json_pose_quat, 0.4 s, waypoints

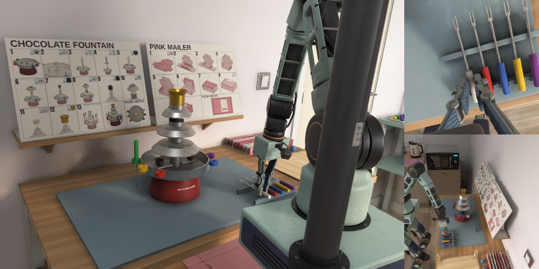R 406 -116 885, 12 2 -99, 17 -99 0, 12. Base. Camera -390 497 1358, 86 -42 -29, -42 -90 5
{"arm": {"position": [0.406, -0.116, 0.885], "rotation": [0.005, -0.994, -0.086, -0.059], "gripper": 0.012}, "base": [0.000, 0.000, 0.000]}

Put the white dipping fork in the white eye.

{"arm": {"position": [0.408, -0.086, 0.983], "rotation": [0.007, -0.993, 0.079, 0.088], "gripper": 0.000}}
